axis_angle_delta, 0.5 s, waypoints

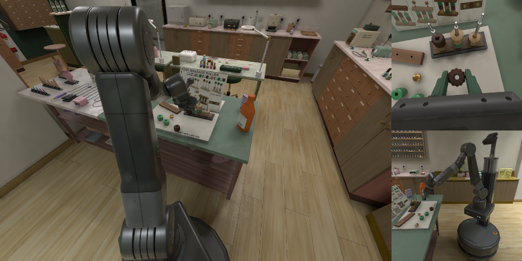R 490 -369 117, 28 -41 -87, -83 -55 0, 34. Base. Head -32 43. Camera -98 -44 594, 62 -38 -68, -52 -85 0

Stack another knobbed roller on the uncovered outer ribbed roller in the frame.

position: 0.8 -7.8 6.6; rotation: -0.01 0.07 1.00 3.1; gripper: 2.4
base: 0.0 0.0 0.0
head: 0.1 0.0
